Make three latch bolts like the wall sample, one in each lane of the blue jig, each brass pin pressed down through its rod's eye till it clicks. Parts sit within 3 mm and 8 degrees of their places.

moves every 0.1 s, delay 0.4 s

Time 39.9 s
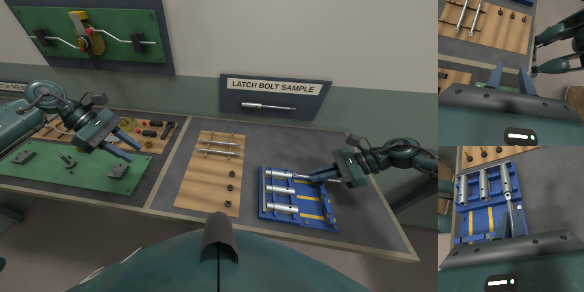C545 R572614326427567512516500599009e632546253 L441588328566574490484500401034e375561266

R492499502
R494499501
R497500500
R498500500
hold
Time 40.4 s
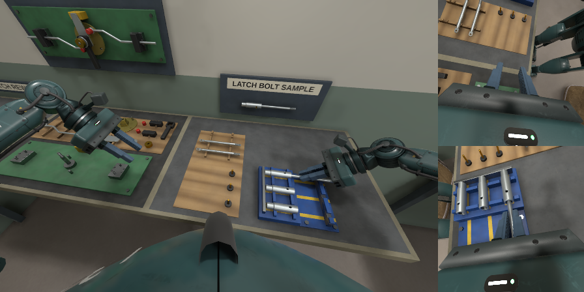C545 R565615327427567512516500599009e631547256 L441588328566574490484500401034e375561266

hold
R500500500
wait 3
R499500500500500500517
hold
R500500500
hold
R500498500
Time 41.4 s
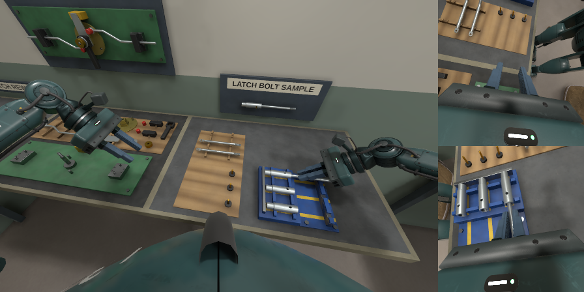C545 R565615327427567512516500599009e631547257 L441588328566574490484500401034e375561266

R499491500
R496482502
R490473507
R480471513
R467483520
